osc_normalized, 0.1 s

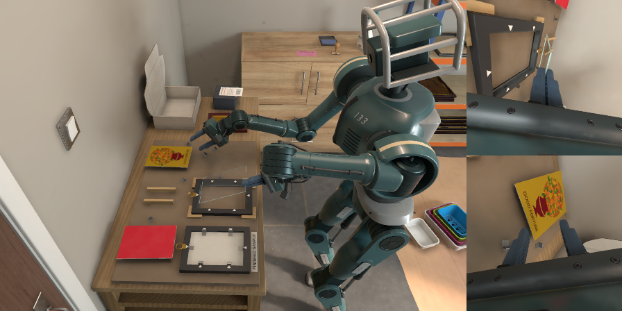R 641 -207 952, 81 -2 -58, 58 -2 81, 48. L 443 30 969, 93 0 -38, 38 0 93, 1. Base. Camera 443 871 1870, 4 -74 -67, -100 -3 -2

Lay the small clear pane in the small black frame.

[0.000, 0.000, 0.000, 0.000, 0.000, 0.000, 0.12, 0.000, 0.000, 0.000, 0.000, 0.000, 0.000, 1.00, 0.000, 0.000, 0.000]
